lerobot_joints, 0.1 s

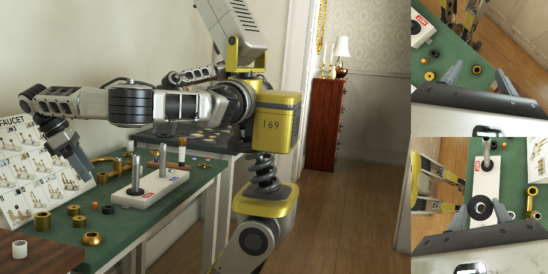R joints 113 57 -115 119 -53 58 -57, 350 -116 195, -15 54 -83, 97 26 0, 57. L joints 109 75 -113 92 -60 109 -131, 320 388 184, -49 -28 -83, -50 86 0, 74. Torso joints 402. Base. Camera -290 1269 502, 32 -92 -20, -94 -34 6
{"right_j1.pos": 113.0, "right_j2.pos": 56.9, "right_j3.pos": -114.6, "right_j4.pos": 119.3, "right_j5.pos": -53.1, "right_j6.pos": 58.1, "right_j7.pos": -56.8, "right_grip.pos": 52, "left_j1.pos": 109.5, "left_j2.pos": 75.5, "left_j3.pos": -113.4, "left_j4.pos": 92.5, "left_j5.pos": -60.1, "left_j6.pos": 108.9, "left_j7.pos": -130.8, "left_grip.pos": 67, "t1.pos": 401.6, "forward.pos": 0.0, "left.pos": 0.0, "turn_left.pos": 0.0}

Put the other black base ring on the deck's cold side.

{"right_j1.pos": 111.3, "right_j2.pos": 56.8, "right_j3.pos": -115.2, "right_j4.pos": 119.2, "right_j5.pos": -54.6, "right_j6.pos": 56.7, "right_j7.pos": -57.4, "right_grip.pos": 43, "left_j1.pos": 109.5, "left_j2.pos": 75.5, "left_j3.pos": -113.4, "left_j4.pos": 92.5, "left_j5.pos": -60.1, "left_j6.pos": 108.9, "left_j7.pos": -130.8, "left_grip.pos": 67, "t1.pos": 401.6, "forward.pos": -0.1, "left.pos": 0.1, "turn_left.pos": 0.0}
